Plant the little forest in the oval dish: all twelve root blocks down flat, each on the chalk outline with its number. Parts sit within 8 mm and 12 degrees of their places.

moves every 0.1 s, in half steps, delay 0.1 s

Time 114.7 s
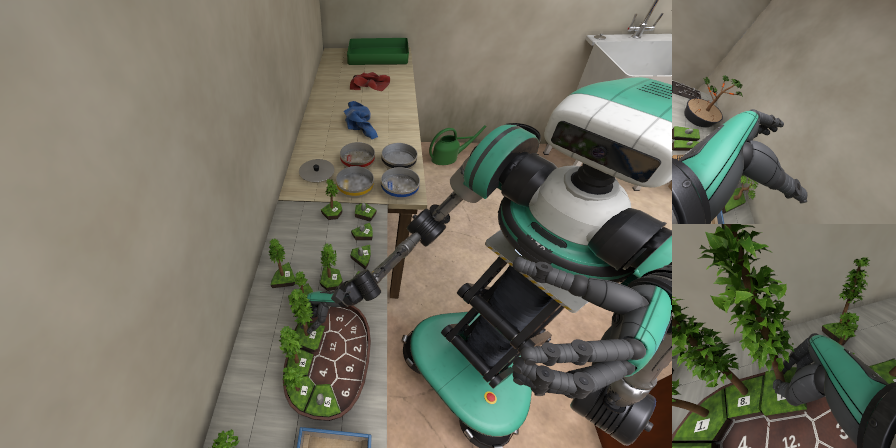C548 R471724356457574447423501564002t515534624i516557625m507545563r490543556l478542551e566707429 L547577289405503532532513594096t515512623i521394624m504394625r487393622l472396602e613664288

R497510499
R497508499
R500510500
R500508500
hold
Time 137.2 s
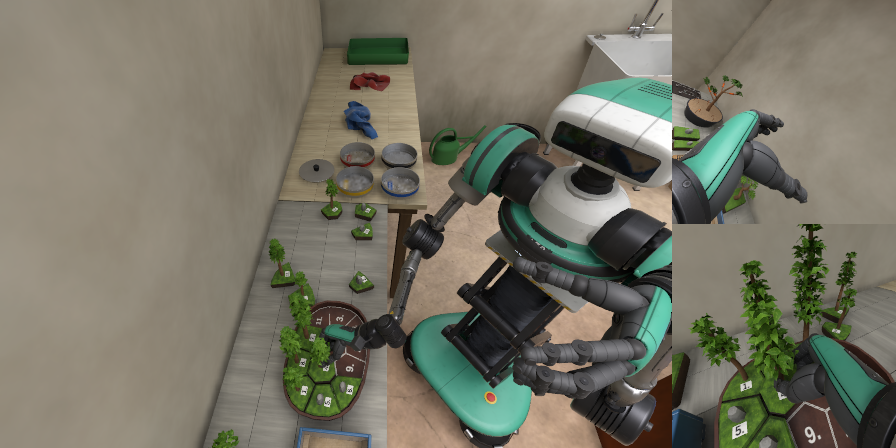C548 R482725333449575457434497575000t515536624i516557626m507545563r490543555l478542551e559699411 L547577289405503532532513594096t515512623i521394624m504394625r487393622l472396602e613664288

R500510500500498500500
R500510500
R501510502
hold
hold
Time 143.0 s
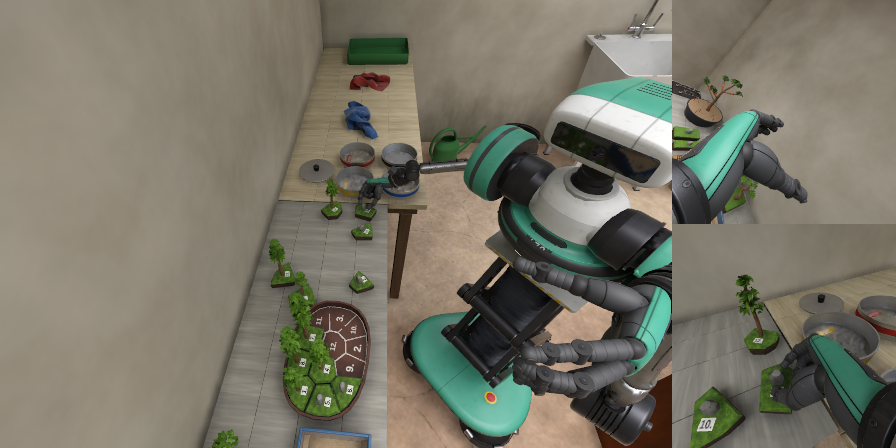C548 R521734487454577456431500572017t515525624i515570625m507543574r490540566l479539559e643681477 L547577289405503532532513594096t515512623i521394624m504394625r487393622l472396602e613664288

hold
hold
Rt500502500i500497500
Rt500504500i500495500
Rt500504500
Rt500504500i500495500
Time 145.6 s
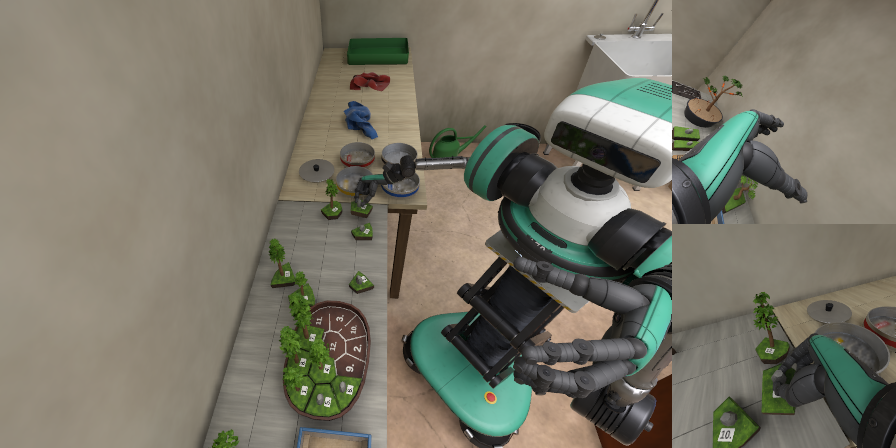C548 R515726483456577454428500570005t515531624i516559625m506544564r490542557l478541552e639683479 L547577289405503532532513594096t515512623i521394624m504394625r487393622l472396602e613664288

R434442437500484500500m500501499r500501499l500501499
R440452426500484500500
R447464415500484500500
R454472406500482500500
R462480401500482500500
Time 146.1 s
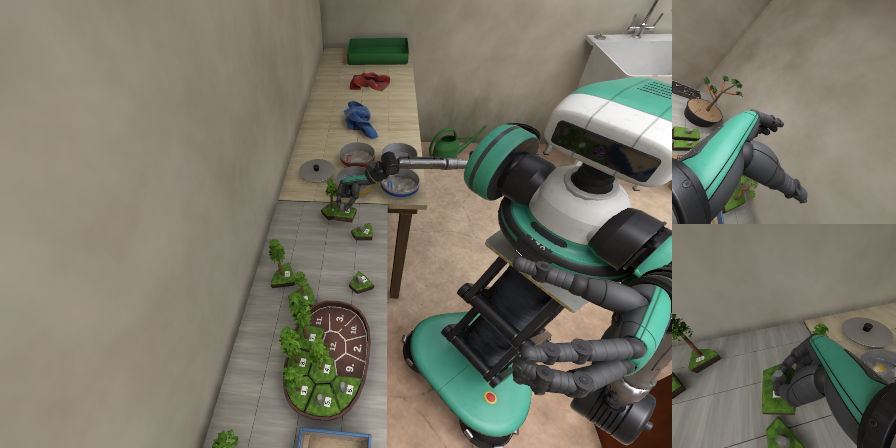C548 R498713463463577448419500558006t515531624i516559625m507545563r490543556l478542551e622689483 L547577289405503532532513594096t515512623i521394624m504394625r487393622l472396602e613664288

R468486398500484500500
R471486396498484501500e437510503
R474486397498484501500
R476486398500484500500
R477484395500486500500
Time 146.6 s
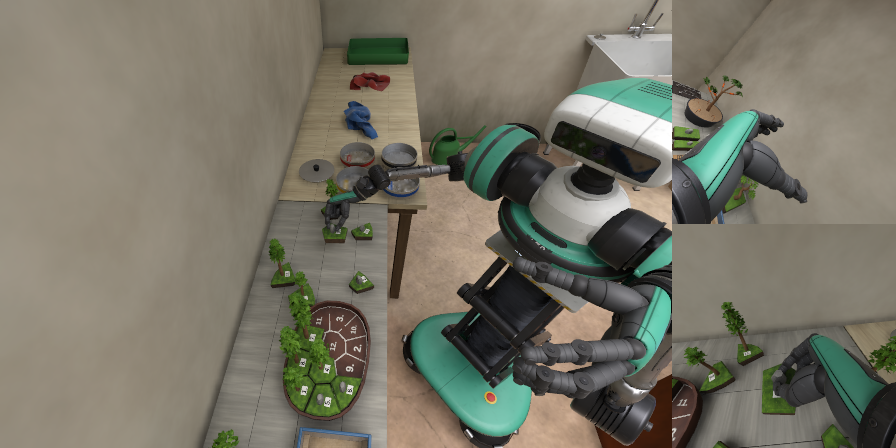C548 R490710438471577443411500546006t515531624i516559625m507546563r490543556l478542551e604692484 L547577289405503532532513594096t515512623i521394624m504394625r487393622l472396602e613664288

R480484396500488500500
R483484396500488500500t503512496
R489484395500490500500e427500478
R495484394500492500500e430502472
R499488393498494501500e434508460
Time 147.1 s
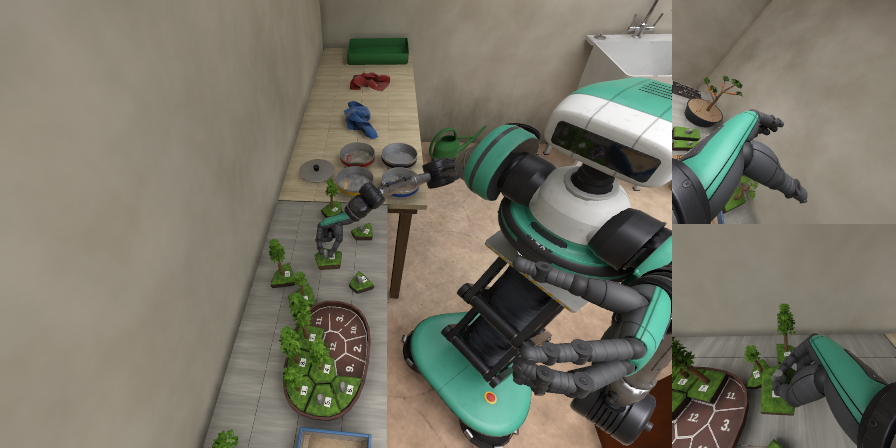C548 R485706406478577440406500535006t516531624i516559625m507546563r490543556l478542551e584694480 L547577289405503532532513594096t515512623i521394624m504394625r487393622l472396602e613663288

R504492393498496501500
R511496393
R517502395500500500500
R520512397500504500500
R525522397500508500500
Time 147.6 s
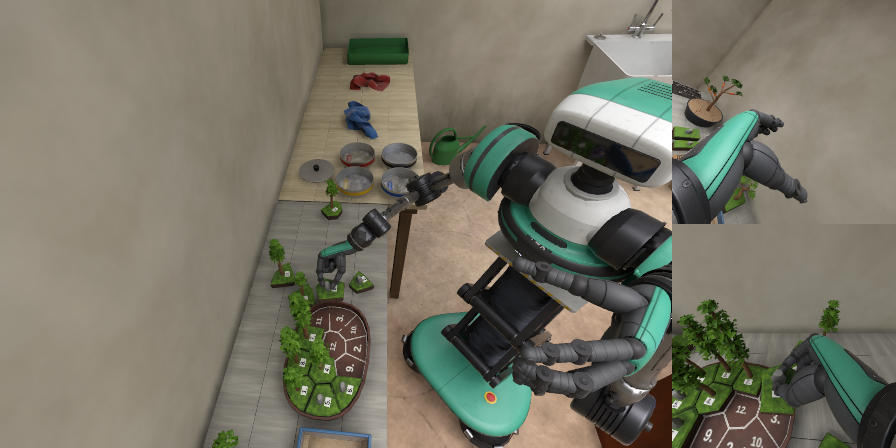C548 R487705377479577440406500533006t516531624i516559625m507546563r490543556l478542551e569698464 L547577289405503532532513594096t515512623i521394624m504394625r487393622l472396602e613663288

R529530399500512500500
R531536403498514501500e500528414
R533540406498514501500e507522417
R532544409500514500500e513518416
R531540419500514500500e514514422
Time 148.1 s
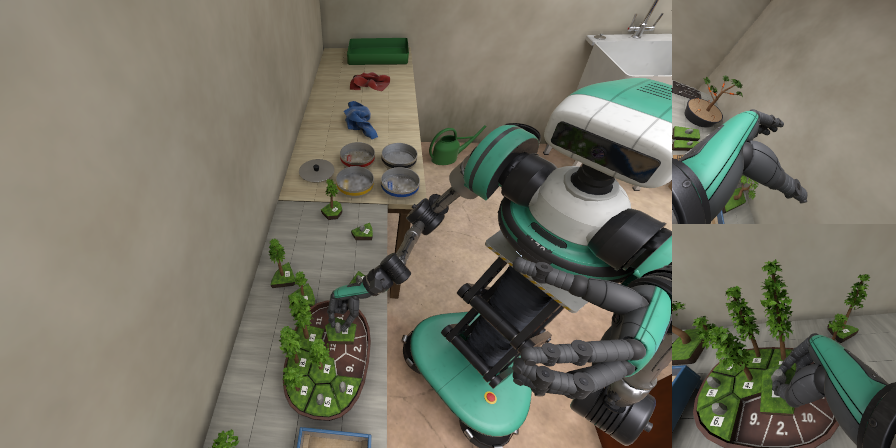C548 R495715350472577443410500544006t516531624i516559625m507546563r490543556l478542551e567707441 L547577289405503532532513594096t515512623i521394624m504394625r487393622l472396602e613664288

R527534433500512500500e515508435
R519524454500508500500e511504456
R511514472
R506508490500502500500
hold
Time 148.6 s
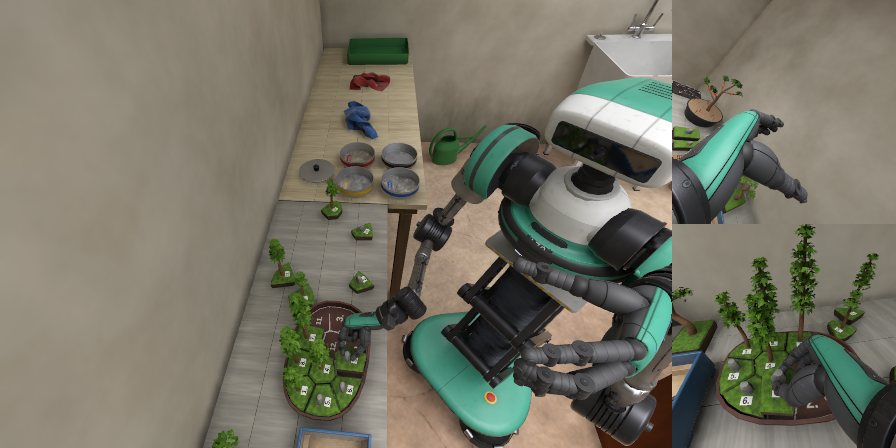C548 R500723336467577445414500551006t516531624i516559625m507546563r490543556l478542551e570709425 L547577289405503532532513594096t515512623i521394624m504394625r487393622l472396602e613664288

hold
hold
R501498502t501512497
R500500504501498502500
R501502509502498503500
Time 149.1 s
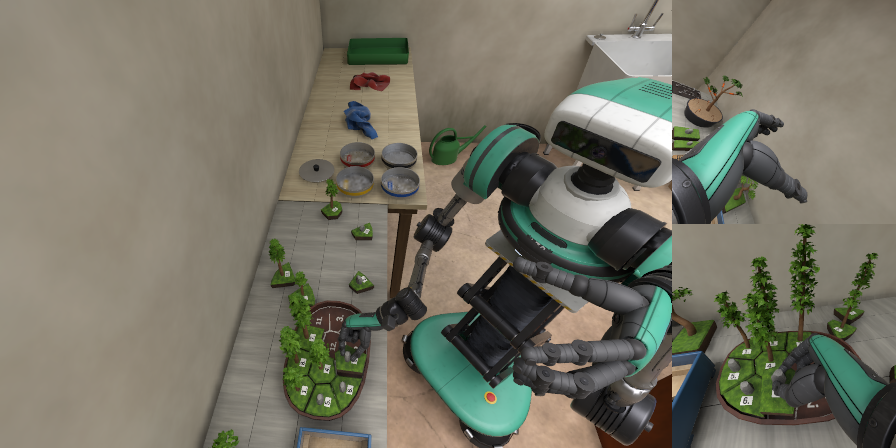C548 R500723336467577446414500552006t516531624i516559625m507546563r490543556l478542551e571709425 L547577289405503532532513594096t515512623i521394624m504394625r487393622l472396602e613664288

R501502509502498503500
R501502509502498503500
R502502508502496503500
R501504506502498503500
R501506502
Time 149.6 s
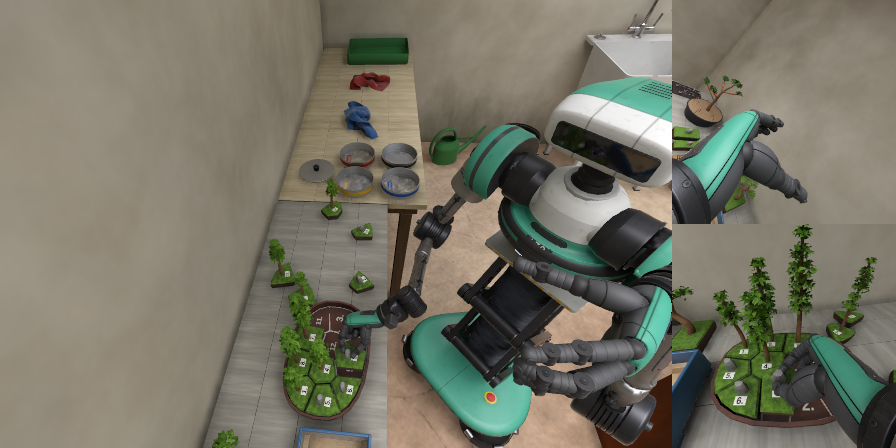C548 R500724338466577446413496549006t516531624i516559625m507546563r490543556l478542551e571709428 L547577289405503532532513594096t515512623i521394624m504394625r487393622l472396602e613664288

R500508500
R500510500
R500510500
R500510500
R502510499
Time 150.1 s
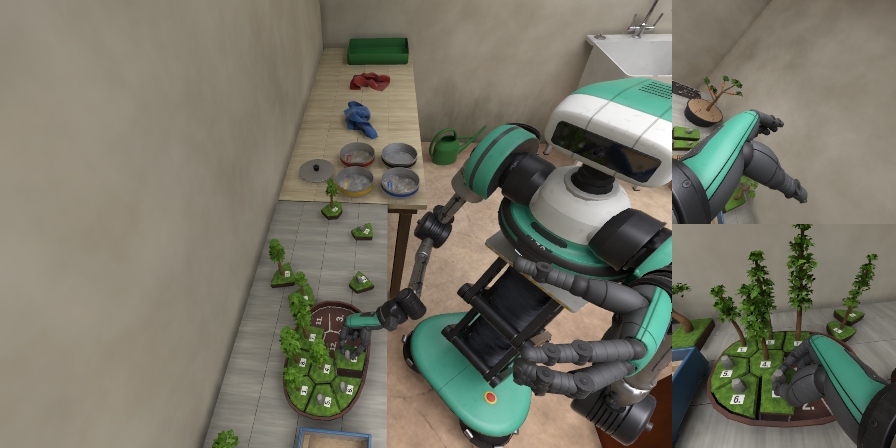C548 R500726338465577447413495549006t516531624i516559625m507546563r490543556l478542551e571709428 L547577289405503532532513594096t515512623i521394624m504394625r487393622l472396602e613664288

R502510499
R501510497
R500508496
R500508493
R500506493
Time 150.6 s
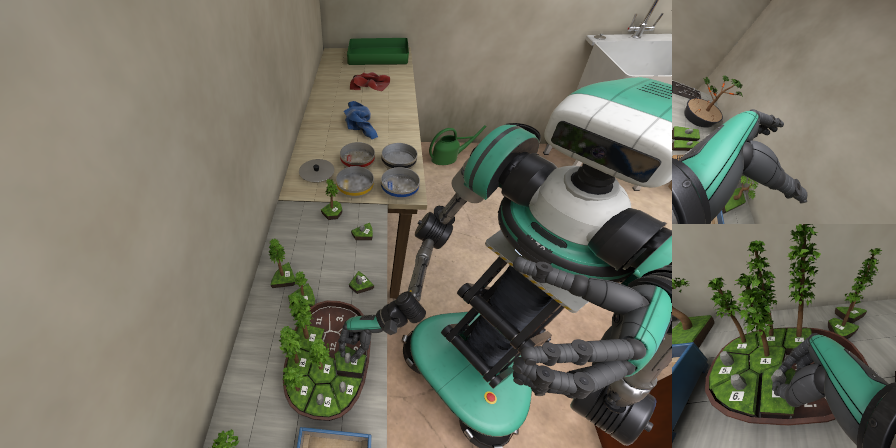C548 R500730337465577447413495549006t516531624i516559625m507546563r490543556l478542551e572710428 L547577289405503532532513594096t515512623i521394624m504394625r487393622l472396602e613664288

R500506493
R500508496
R499510498
R500508500
hold
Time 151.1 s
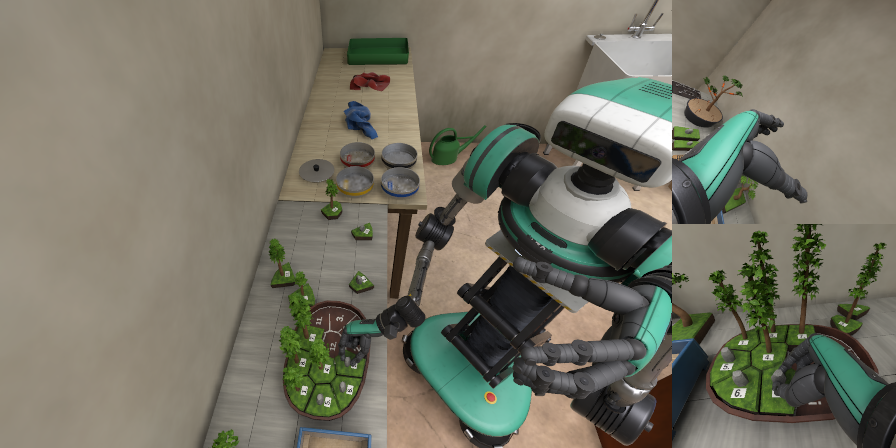C548 R499732336465577447413495549006t516531624i516559625m507546563r490543556l478542551e572710427 L547577289405503532532513594096t515512623i521394624m504394625r487393622l472396602e613664288

hold
Rt500510497i501490497
R500498500t500504499i501496499
R500496500t500499500i500501500
R501494502t500499500
R503488510497500495500t501498500i500501500
R508482518495500491500t501498500i500502500
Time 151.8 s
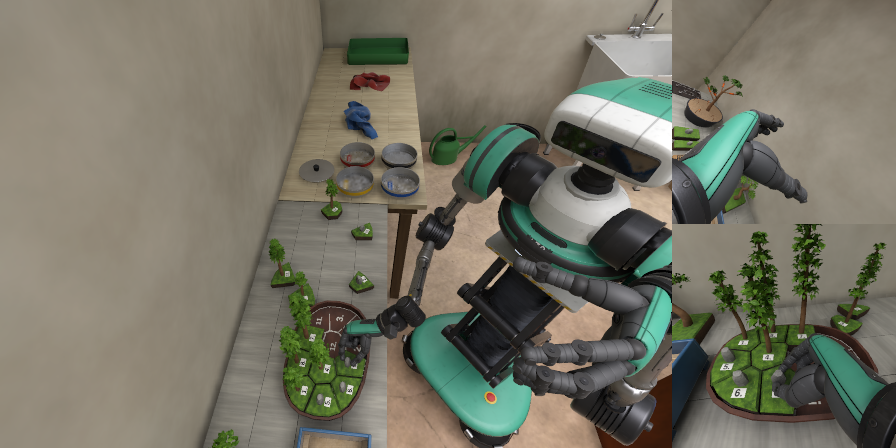C548 R500732336466577446413496549008t515530624i516561626m507545563r490543556l478542551e572710427 L547577289405503532532513594096t515512623i521394624m504394625r487393622l472396602e613664288

R515474529t500496500i499506500m500500501r500500501l500500501e501502530
R519468535t499498500i499503500m500498504r500500503l500498504e501500537
R511472542t499495500i499506500m500497506r500499503l501497504
R502482550497502499500t499497500m500500505r500498507l501499503
R484492568m500500504l500500502
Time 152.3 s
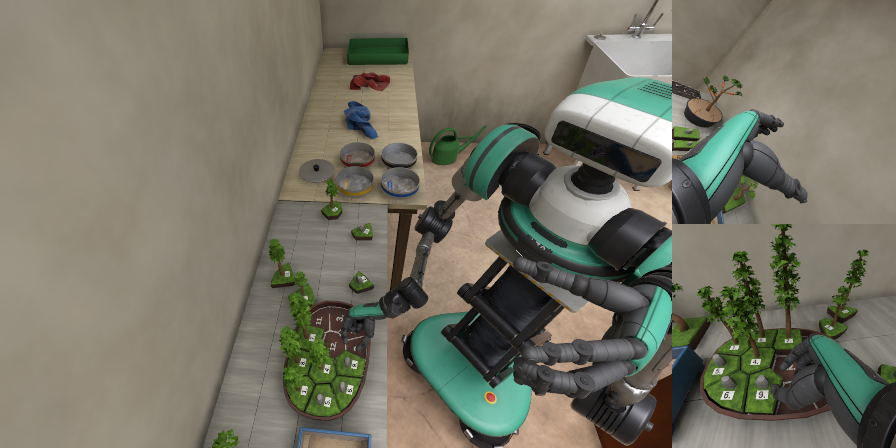C548 R503725345468577445413500550015t515525624i515567626m507543568r490542559l478540554e573710434 L547577289405503532532513594096t515512623i521394624m504394625r487393622l472396602e613663288

R471498585498504501500r500500504l500500502
R466502595500506500500m500500502r500500502e503486575
R462504597500506500500m500500502r500500502l500500502e503480575
R460504598498506501500m500500502e506478573
R460506598498506501500m500500502l501500502e509474569
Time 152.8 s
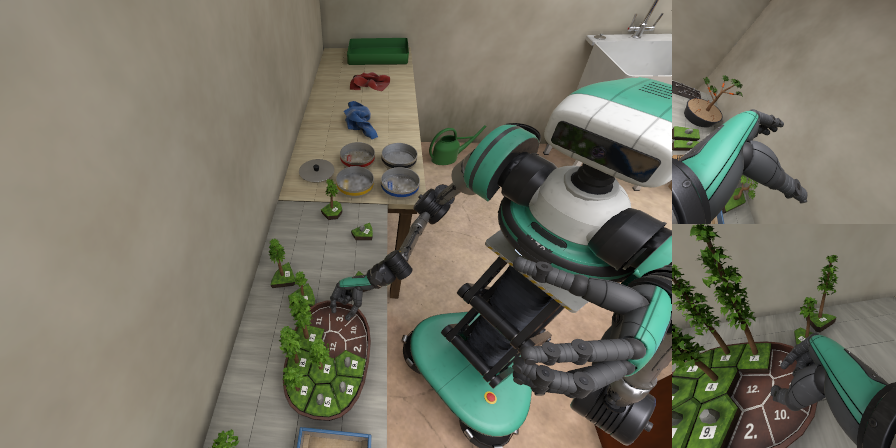C548 R494725369465576445415500553018t515524624i515570626m507543572r490541565l478540557e575707452 L547577289405503532532513594096t515512623i521394624m504394625r487393622l472396602e613664288

R457506596498506501500m499500502e508472565
R454504595500506500500e506470557
R450504592500506500500l500499501e505470551
R443504588e498468543
R435502583499504503500e491468536
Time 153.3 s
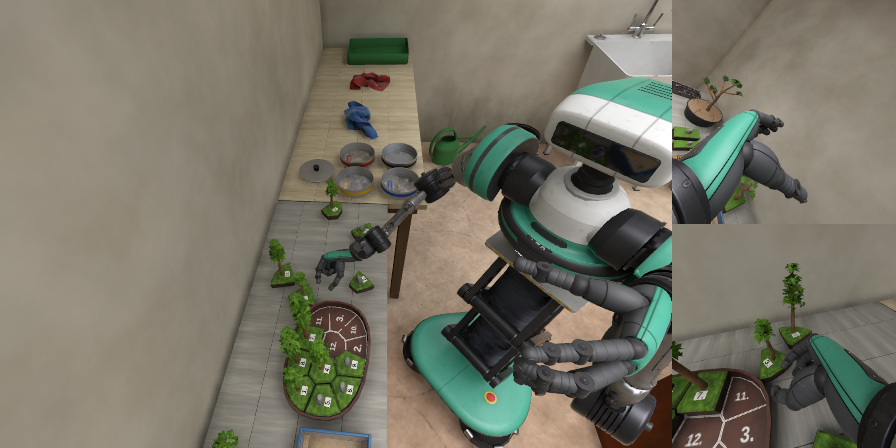C548 R482726395462575446418501557017t515524624i515570626m506543574r490541566l479539559e577699470 L547577289405503532532513594096t515512623i521394624m504394625r487393622l472396602e613664288

R430500579
R427500576
R426500572
R429500561498500501500e470474508
R438500548e470478504
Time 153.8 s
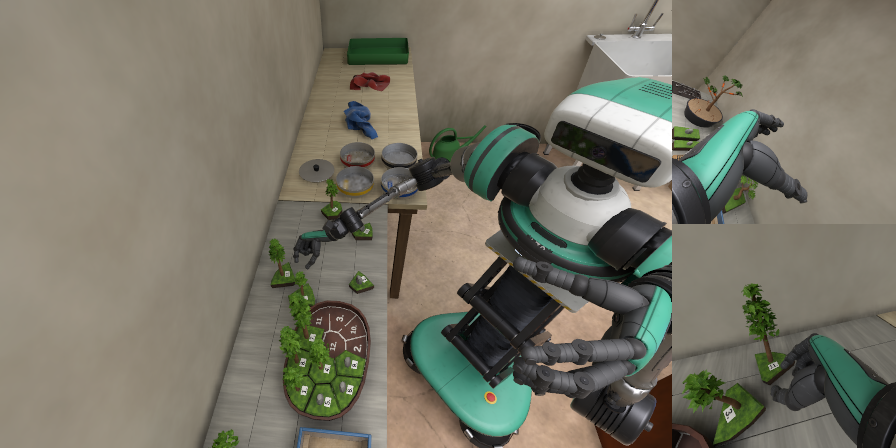C548 R464726414461575446419500558017t515524624i515570626m506543574r490541566l478539560e572691476 L547577289405503532532513594096t515512623i521394624m504394625r487393622l472396602e613664288

R455502527e476488495
R474502506e484498489
R487500498e492502491
Re498502497
hold
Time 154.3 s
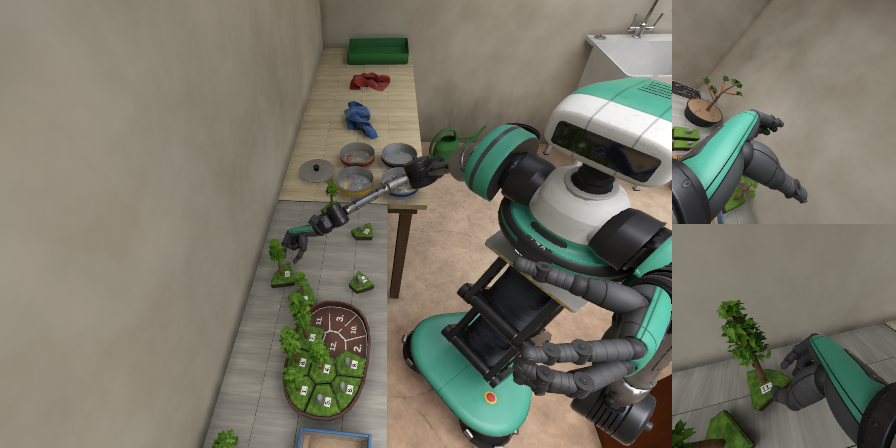C548 R454727420461574445419500558017t515524624i515570626m506543574r490541566l478539560e567688475 L547577289405503532532513594096t515512623i521394624m504394625r487393622l472396602e613663288

hold
R494502494
R486506485t500503500i500497499
R476510475498502501500i501494499
R471514466t500507499i501491498m500500498r500500498l501501498
R474510469t500501500i500499500m500500501r500499500l501500500
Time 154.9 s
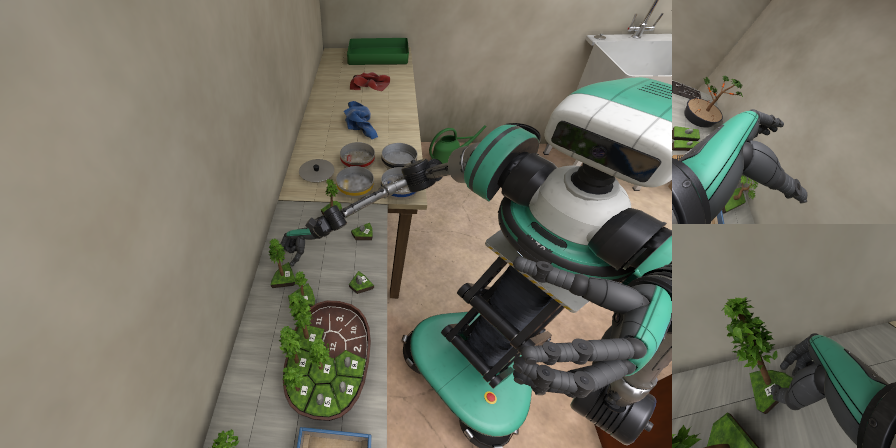C548 R451728418460574445419500559014t515526624i515567625m506543574r490541566l478539560e564690471 L547577289405503532532513594096t515512623i521394624m504394625r487393622l472396602e613664288

R483506480t500505499i500497499m500501500r500500499l500500499
R492502491t500498501i499503501m500501502r500500501l500500501
hold
Rm500500501
Rt500503500i500498500
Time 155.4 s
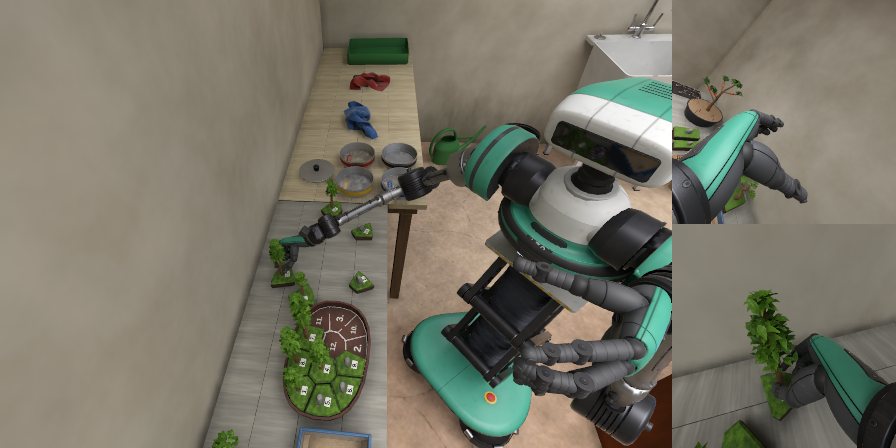C548 R447730413460574445419500559012t515528625i515566625m506544574r490540566l479539559e561692465 L547577289405503532532513594096t515512623i521394624m504394625r487393622l472396602e613663288

Rt500507500i500495500
hold
Rt500506500i500495500
Rt500506500i501495500
Rt500501499i501495500
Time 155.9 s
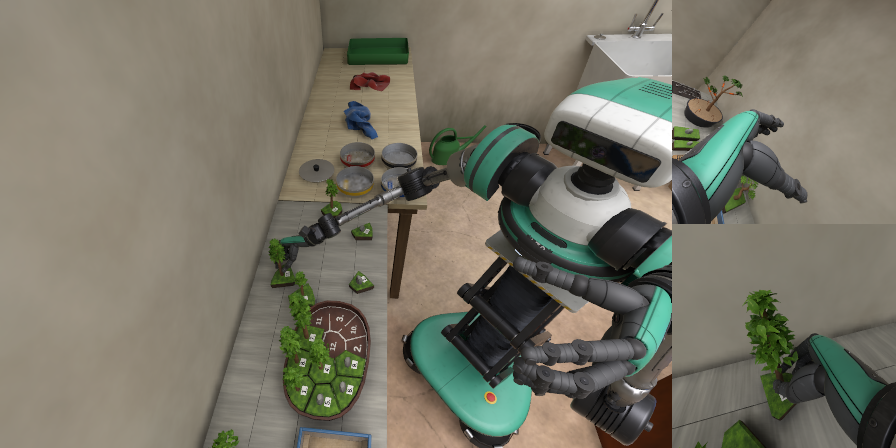C548 R447730413460573445419500559003t515534625i515560626m506544574r490540566l479539559e561692465 L547577289405503532532513594096t515512623i521394624m504394625r487393622l472396602e613664288

R500500500t500502499i500498499
Rt501507498i501494498m500500499r500500499
Rt501512497i501491497m500500497r500500497l500500497
Rt501514495i502489496l501500497
Rt501513496i502488496m500500497r500500497
Rm500500497r500500497l501501498
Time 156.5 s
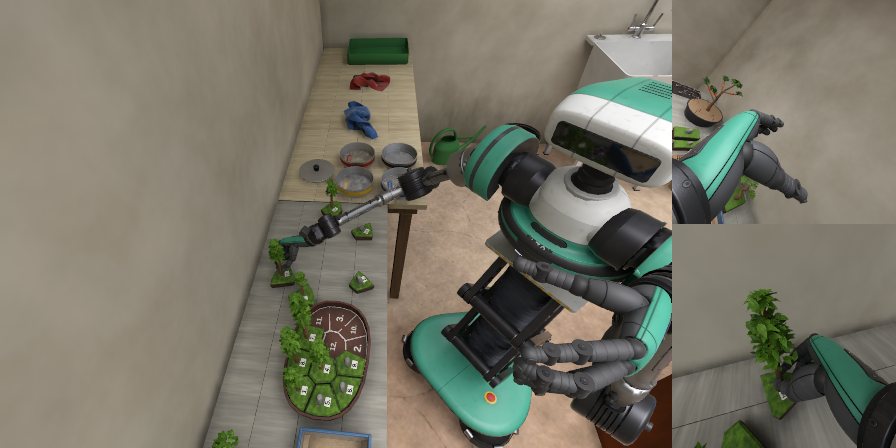C548 R447730413460573445419500559000t515537624i516558625m506544572r490540563l479539557e561692465 L547577289405503532532513594096t515512623i521394624m504394625r487393622l472396602e613664288

Rm500500497l500500498
Rm500500497r500500497l500500498
Rm500500497l500500498
R502498499m500500497r500501497l500501498
R503490501
R507480500m500500497r500501498l500501498e499490514
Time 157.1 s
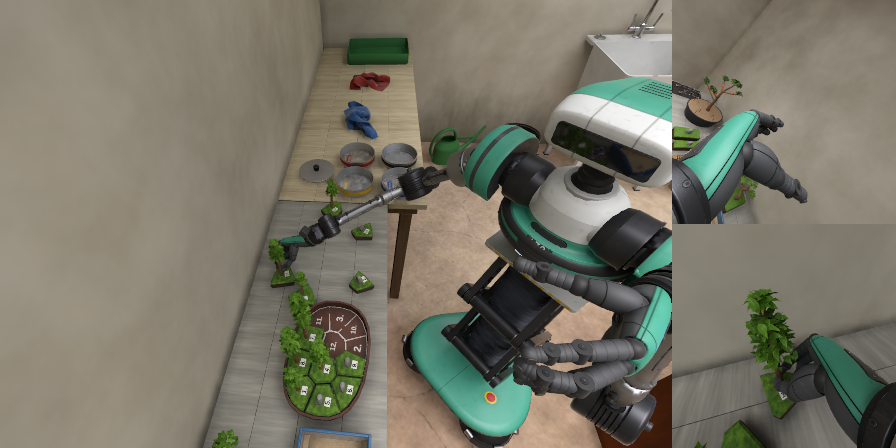C548 R447730413460574445419500559000t515537624i516558626m506544567r490540559l479540553e561692465 L547577289405503532532513594096t515512623i521394624m504394625r487393622l472396602e613664288

R520466502500502500500
R539460503502504499500
R565462503500506500500t503513496m500501498r499501499l500501499
R587472502500508500500
R598484497500510500500
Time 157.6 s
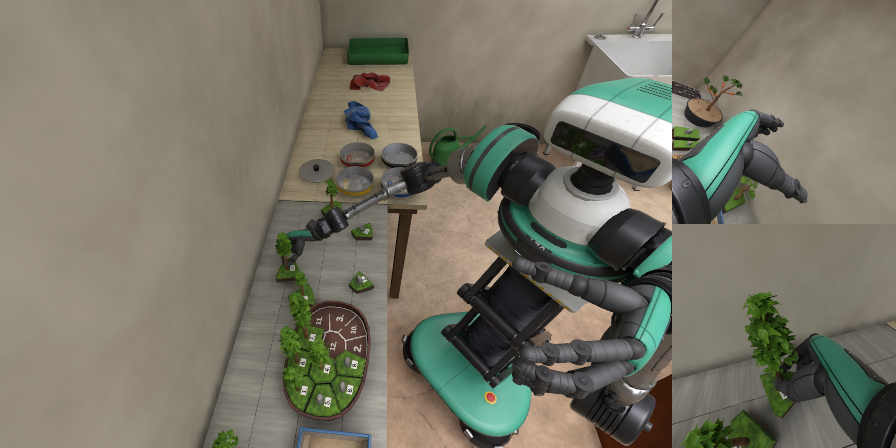C548 R455722413458574447421500561000t514537624i516558626m506545564r490541557l478541551e565691472 L547577289405503532532513594096t515512623i521394624m504394625r487393622l472396602e613663288

R601490489500512500500e559516521
R595496476500510500500e551518507
R584500462500510500500e538524494
R563498449499510498500e518528475
R543494439499510498500e496532458
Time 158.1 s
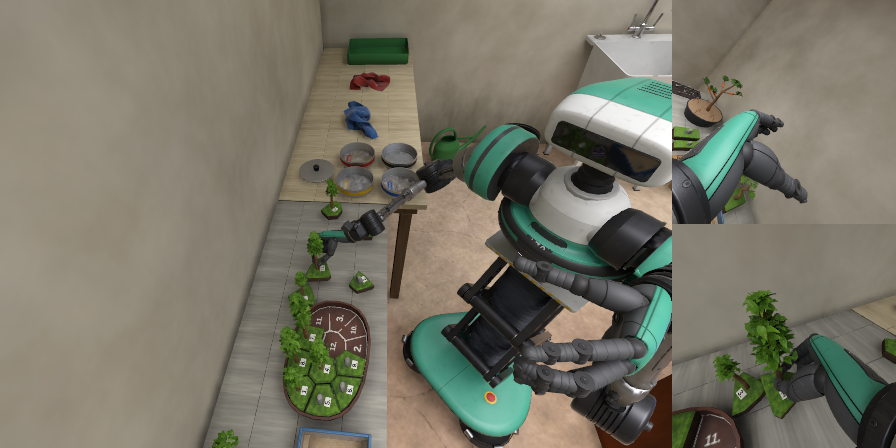C548 R480720409453574451428499569000t515537624i516558626m506545563r490542556l478542551e579695476 L547577289405503532532513594096t515512623i521394624m504394625r487393622l472396602e613663288

R521488425500510500500e476534435
R502488413500514500500e460538412
R485486404500516500500
R476492405500516500500
R475498415500516500500
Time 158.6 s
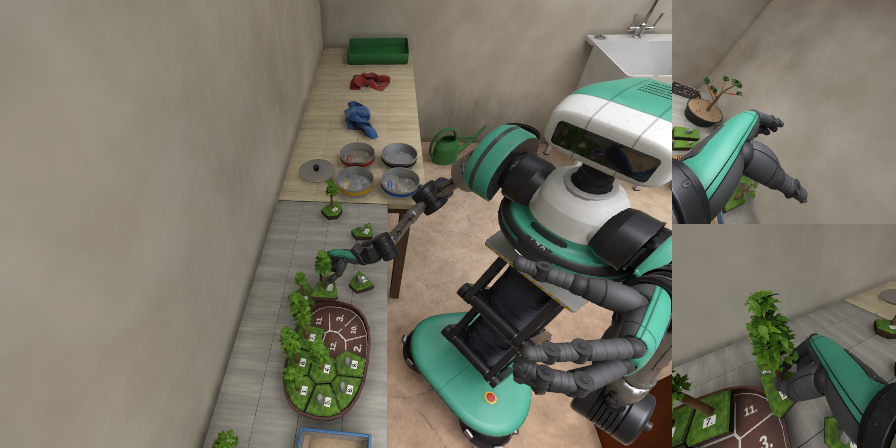C548 R484718388448574457437500578000t515537624i516558626m506545563r490542556l478542551e572705456 L547577289405503532532513594096t515512623i521394624m504394625r487393622l472396602e613664288

R478502432500514500500
R484502454500510500500
R491502473500506500500
R497500488
R501498497498500501500
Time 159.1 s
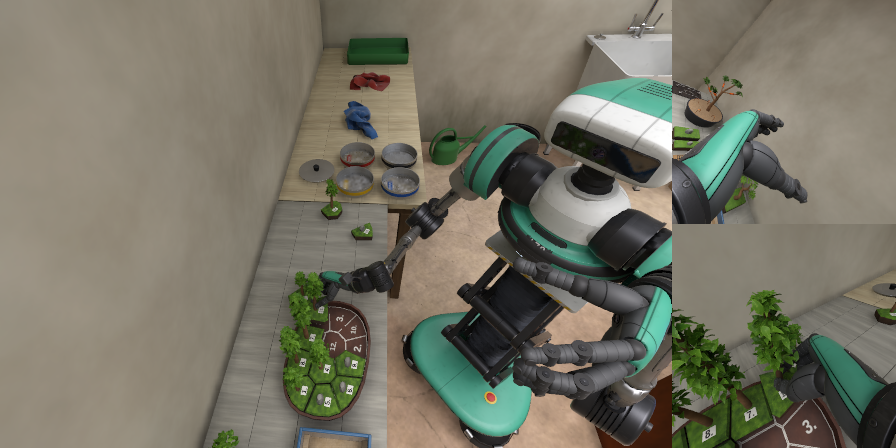C548 R478718372443574464446500584000t515537624i516558626m506545563r490542556l478542551e566706435 L547577289405503532532513594096t515512623i521394624m504394625r487393622l472396602e613663288

hold
hold
hold
R499502503500502500500
R499504503499504498500
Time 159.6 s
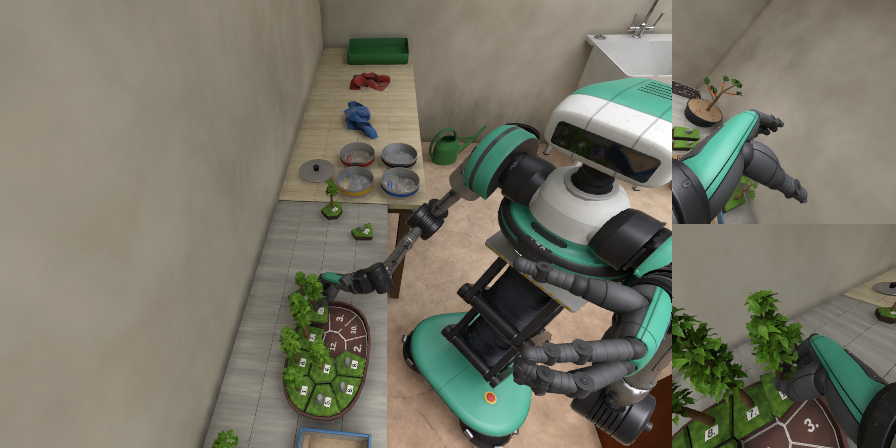C548 R478718372443574464446500584000t515537624i516558626m506545563r490542556l478542551e566706435 L547577289405503532532513594096t515512623i521394624m504394625r487393622l472396602e613664288

R501504502
R502504503499502498500e498498504
R502508503
R499510503
R500512500
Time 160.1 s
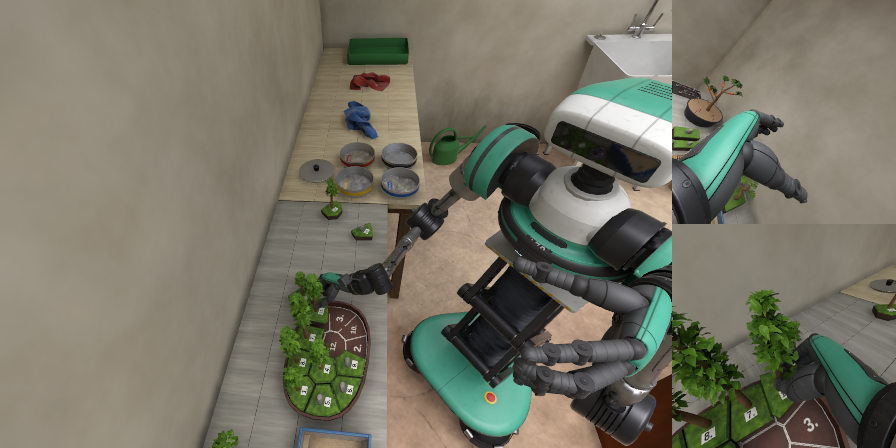C548 R478720372443574464448501585000t515537624i516558626m506545563r490542556l478542551e566706435 L547577289405503532532513594096t515512623i521394624m504394625r487393622l472396602e613663288

R502510499
R502508499
R500508500
R500510500
R500512500
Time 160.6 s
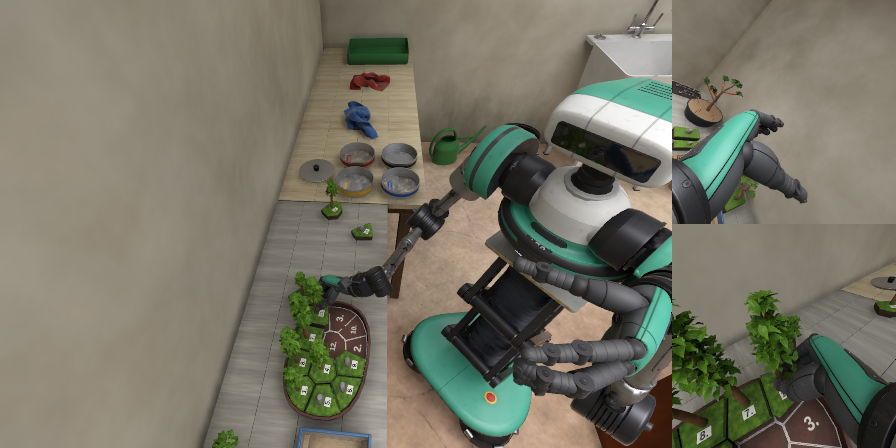C548 R478723372443574464448501585000t515537624i516558626m506545563r490542556l478542551e567707435 L547577289405503532532513594096t515512623i521394624m504394625r487393622l472396602e613664288

R500510500t504512496i502487495r500501499
R500510500
R502510499
R502510499
R500510500
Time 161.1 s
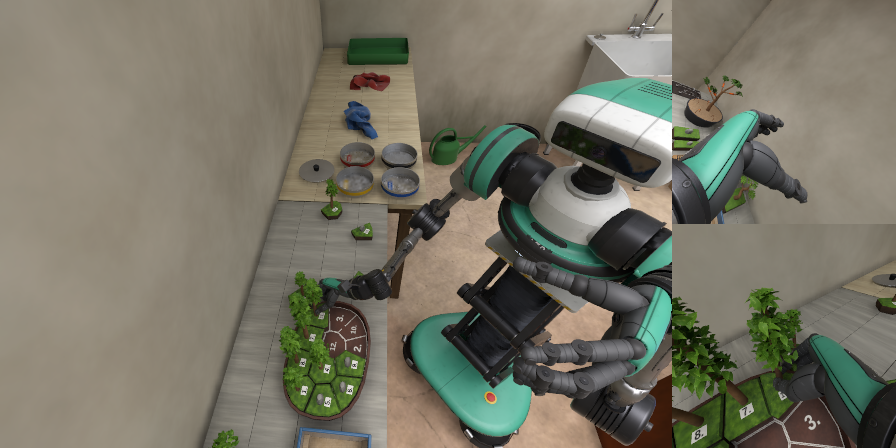C548 R478726372443574464448501585000t516537625i516558625m506545563r490543556l478542551e567707435 L547577289405503532532513594096t515512623i521394624m504394625r487393622l472396602e613664288

R500510500
hold
R498498501
Rt501513496i502489496
R498498501
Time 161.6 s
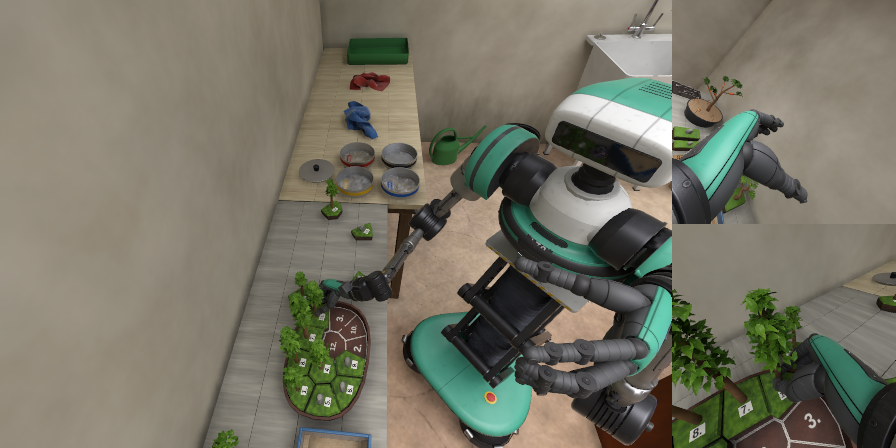C548 R478728372443574464448501585000t517536625i516557625m506545563r490543556l478542551e568707435 L548577289405503532532513594096t515512623i521394624m504394625r487393622l472396602e613664288

hold
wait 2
R500498500t501507498i500494498
R500496500t500499500i500499500
Ri500501500
R503496501t500498500i500501500
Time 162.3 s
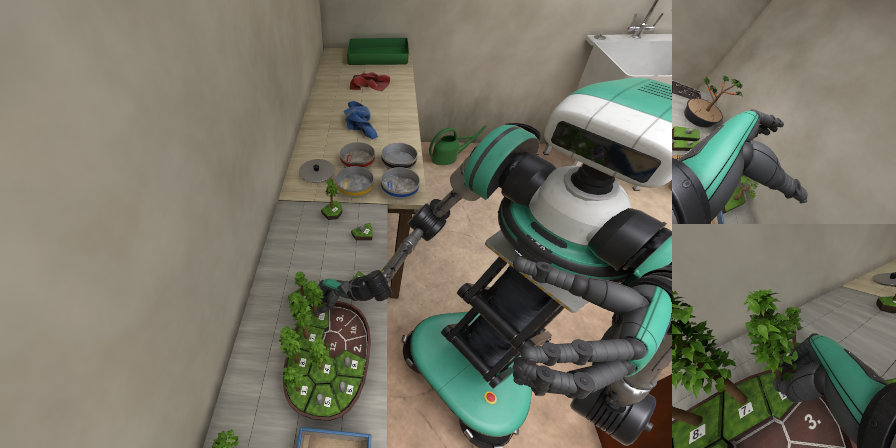C548 R478727372443574464448501585001t516536625i516558625m506545562r490543556l478542551e568707435 L547577289405503532532513594096t515512623i521394624m504394625r487393622l472396602e613664288

R513494506i500502500
R524492513501502502500t501498500i500503500
R537488522t500491500i499509500m500499504r500499504l500499503
R544488532t500491500
R539490542500502500500m500499508r500498507l501498506
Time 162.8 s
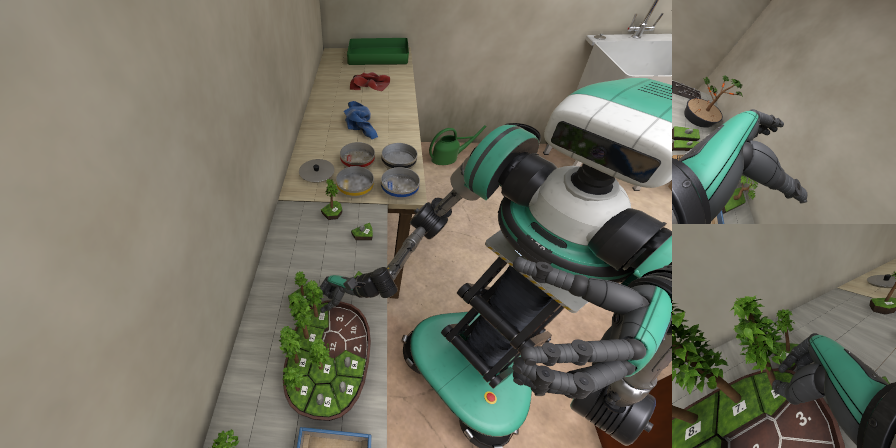C548 R483725375442574465449501586008t516531625i516563626m506545563r490542556l478542551e570708438 L547577289405503532532513594096t515512623i521394624m504394625r487393622l472396602e613664288

R527496554500504500500m500500505r500499504l500499503e521498551
R515502577500508500500m500501504r500500504l500500503
R510504599502512499500m500500502r500500502l500500502
R507504610502514499500m500500502r500500502
R505504611500514500500m500500502r500500502e534480573
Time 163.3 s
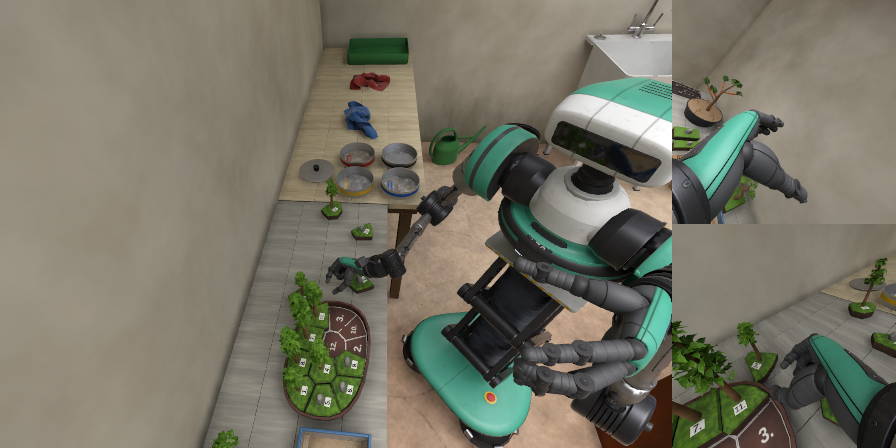C548 R489724390441574468452500588017t515525625i515569626m506544571r490541563l478540557e578708453 L547577289405503532532513594096t515512623i521394624m504394625r487393622l472396602e613664288

R506506608500514500500m500500502r500500502l501500501e535476570
R504506609502514499500e540476563
R503506610502514499500m500500501e543476556
R504506609500514500500m500500501l500499501e542474552
R507508610500514500500e546472547
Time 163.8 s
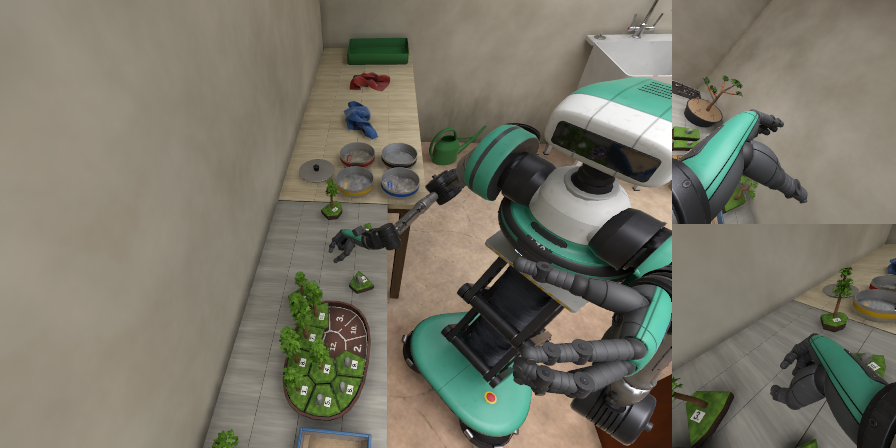C548 R491726424437574476465500594017t515525625i515569626m506544573r490541566l479540559e589702472 L547577289405503532532513594096t515512623i521394624m504394625r487393622l472396602e613664288

R507506610502514499500e549474539
R512506609502514499500e552474532
R519508607502514499500e556476527
R527508607500514500500e561474524
R530506605500512500500e561474520
